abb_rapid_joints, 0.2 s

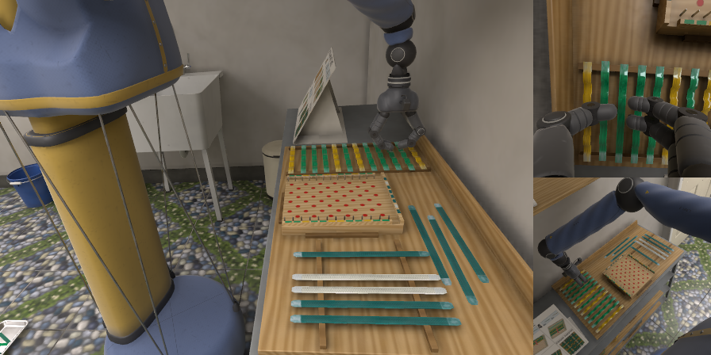R joints 90 -13 -120 64 -69 10 -25, 780 243 56, 2 -11 -99, -97 -25 1, 14, tips 0 -19 159, 15 17 160, -15 17 160. Torso joints 824. Base. Camera 797 -789 499, -34 82 -46, 94 34 -9
MoveAbsJ [90.3,-13.3,-119.7,64.2,-69.1,10.1,-25.1], vmax, fine, tool0;
g_MoveTo 13.8;
Set_thumb [0.0,-19.1,158.9];
Set_index [15.2,17.2,159.6];
Set_middle [-15.2,17.2,159.6];
Set_torso [824.4];
Set_base [0.0,0.0,0.0];

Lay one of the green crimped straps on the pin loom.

MoveAbsJ [88.7,-14.1,-120.5,62.5,-68.3,9.4,-25.5], vmax, fine, tool0;
g_MoveTo 13.6;
Set_thumb [0.0,-18.7,158.1];
Set_index [15.2,17.5,159.7];
Set_middle [-15.2,17.5,159.7];
Set_base [0.0,-0.1,0.0];
